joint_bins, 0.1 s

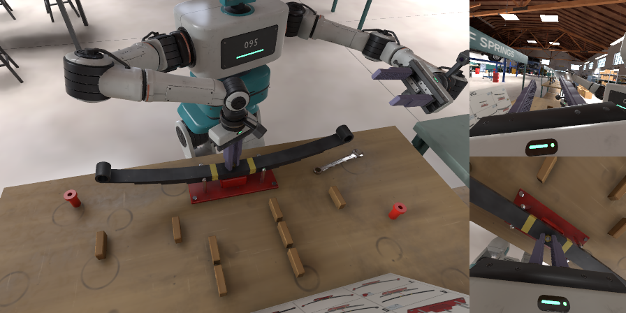R joints 121 47 -118 128 -75 74 66, 341 -181 88, -2 1 -100, 12 -99 -1, 16. L joints 81 40 -71 65 0 73 -68, 544 83 393, -13 -96 25, -94 20 27, 62. Torso joints 345. Base. Camera 795 -484 743, -54 37 -75, 54 84 3

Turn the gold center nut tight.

129 128 126 127 130 127 167 0 128 128 128 128 128 128 128 125 128 128 128 128
